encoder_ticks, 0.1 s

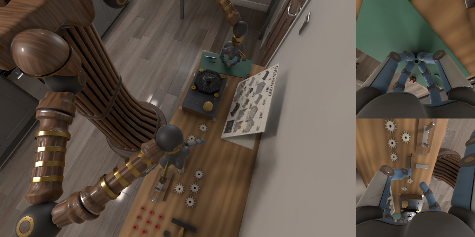R joints 80 85 -86 131 89 -97 -81, 494 -380 1136, 0 0 -100, -67 75 0, 40, tips 0 -30 179, 144 0 159, 0 30 179, -146 0 157. L joints 53 89 -119 89 -90 61 -59, 702 398 905, 0 0 -100, -7 -100 0, 19, tips 0 20 179, 17 0 179, 0 -19 179, -23 0 179. Torso joints 434. Base. Camera 564 -538 1938, -10 39 -91, 98 22 -2
2958,3010,1073,3541,3057,949,1128,40,0,-30,179,144,0,159,0,30,179,-146,0,157,2652,3066,698,3056,1025,2741,1381,19,0,20,179,17,0,179,0,-19,179,-23,0,179,434,0,0,2048

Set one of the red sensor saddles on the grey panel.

2959,3010,1073,3541,3057,949,1128,40,0,-30,179,147,0,157,0,30,179,-146,0,157,2652,3066,697,3057,1025,2741,1382,2,0,5,171,-3,0,166,0,3,166,0,0,167,434,0,0,2048
